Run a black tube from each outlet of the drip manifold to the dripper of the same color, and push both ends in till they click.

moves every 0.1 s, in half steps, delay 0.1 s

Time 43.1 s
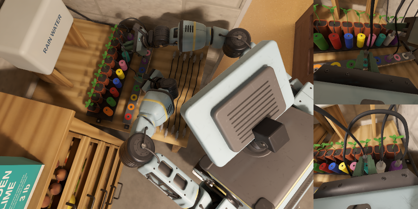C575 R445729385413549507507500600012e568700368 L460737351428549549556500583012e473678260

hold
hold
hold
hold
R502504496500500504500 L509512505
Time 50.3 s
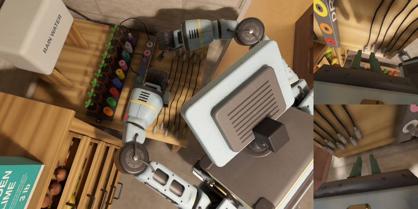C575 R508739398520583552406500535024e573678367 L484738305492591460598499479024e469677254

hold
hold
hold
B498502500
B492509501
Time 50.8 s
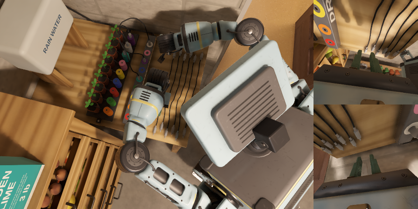C575 R508740398519582553406500534024e573679367 L484739305491591459598500478024e469677255

L500500498 B486516502
B483520503
B484518503
B491510501
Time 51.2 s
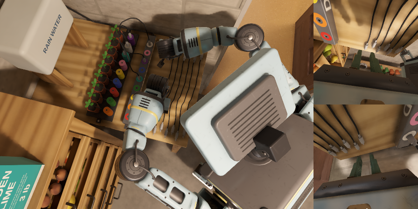C575 R507740392519582553406500534024e572679359 L484739299491591459598500478024e469677247

R501504506
hold
hold
hold
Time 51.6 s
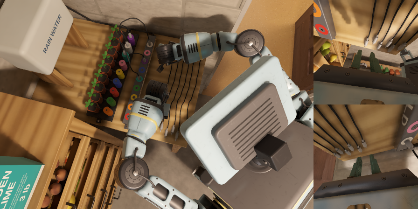C575 R507740386519582554406500533024e572679356 L483739293491591459598500479024e469677243

hold
hold
hold
R500516504500496500497 L497518492494502501496e504496504
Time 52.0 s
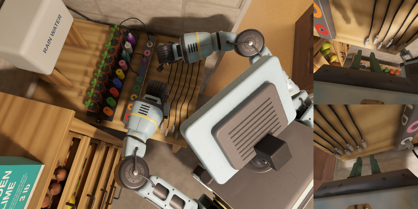C575 R507740386519582553406500533024e572679356 L483739294491591459598500479024e469677243

R503532508500490500500 L496534482490504503500e507496507
R503542512502488498500 L494542479488504503500e505504510
R501544510502490500500 L494544481488504503500
R500554504500494500500 L497556486
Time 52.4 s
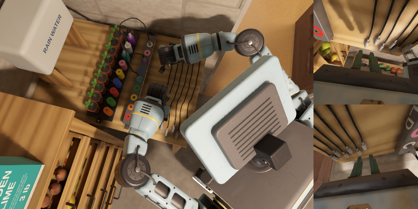C575 R507746388516582555404500528021e573681358 L482745291489588454597500477020e470677244

R500560502 L500562496498502500500
R500544500 L500546500
R500520500 L500522500
hold
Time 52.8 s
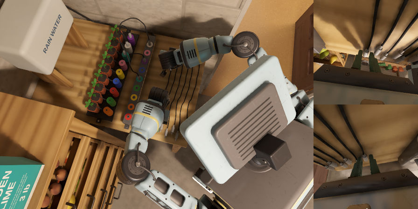C575 R507757389515582555403500526021e572686359 L482757289488586451597500475020e469683247

hold
R500500500500500500479 L500500500500500500480
hold
hold
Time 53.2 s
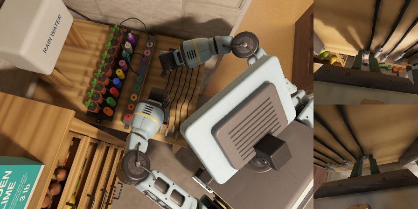C575 R507757389515582555403500526017e572687359 L482757289488587451597500475013e469684247

hold
hold
hold
R498478496490510503500 L503480506510496497500
R495458492479522508500 L505458512522492496500
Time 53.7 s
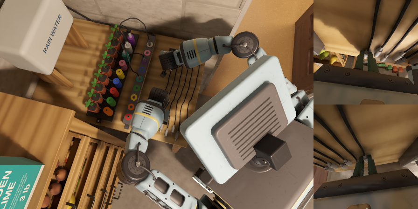C575 R507757388515582555404500526012e572687359 L482757289488587452597500475012e469684247

R491438491469534513500 L508440517535488492500
R487434491463542516500 L512436523543486492500
R481432492460548522500 L515432529549484491500e481458430
R477436492459552528500 L518434534554482493500e483464427
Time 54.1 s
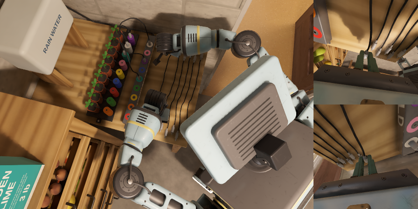C575 R505744387517594529414500551012e571685358 L484744294496597477599501485012e465677236

R475438494461554534500 L520436536556482494500
R474440497464554538500 L518440540558482496500
R472444497468554541500 L515442549558482498500
R468452497472554543500 L510446561556484498500
